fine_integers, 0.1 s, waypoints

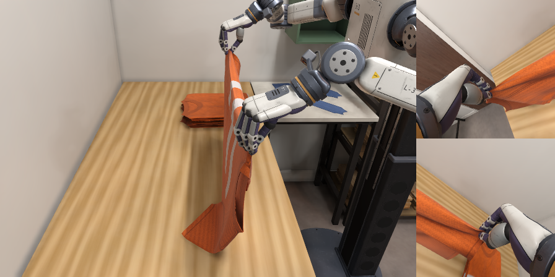R 511 -197 1213, 21 0 -98, 98 0 21, 0, tips 16 32 123, 21 47 125, 5 46 125, -12 47 122, -28 49 109. L 510 429 1213, 20 0 -98, -98 0 -20, 0, tips 16 -38 126, 22 -52 126, 6 -53 126, -12 -47 122, -27 -49 109. Base. Camera 615 990 1570, -3 -85 -52, -100 3 1
51058,-19748,121337,21062,21152,2151,0,1591,3246,12332,2131,4733,12468,487,4605,12509,-1241,4723,12189,-2797,4903,10925,50978,42943,121327,-21192,21097,-2158,0,1604,-3787,12553,2174,-5216,12622,614,-5346,12568,-1235,-4686,12206,-2716,-4936,10942,0,0,0

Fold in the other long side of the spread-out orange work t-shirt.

50372,-19729,124740,21373,21314,1705,0,2058,7110,10303,1840,2479,11252,504,3486,11844,-1241,4761,12153,-2786,4956,10921,50292,42962,124730,-21266,21186,-2012,0,2126,-8354,9884,1804,-2562,11295,511,-4049,11875,-1233,-4759,12201,-2707,-4933,10942,-1,-1,0
